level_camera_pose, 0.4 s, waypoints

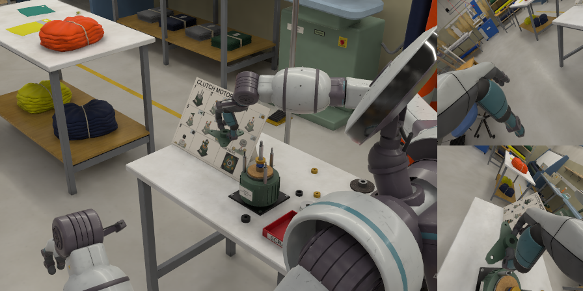R 25 926 1702, 2 100 1, -41 0 91, 19, tips 24 31 133, 25 84 135, 9 56 79. L -349 924 982, 0 100 0, 69 0 -73, 119, tips 21 13 152, 30 -130 154, 6 -130 154. Base. Camera 1924, 0 49 87, 100 0 0
R506732675502600501459500591019t500500500i500500500m500500500 L413731496500600500569500427119t500500500i500500500m500500500 B500500500

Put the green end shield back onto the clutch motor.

R537729667501600499433501574004t501512495i502486494
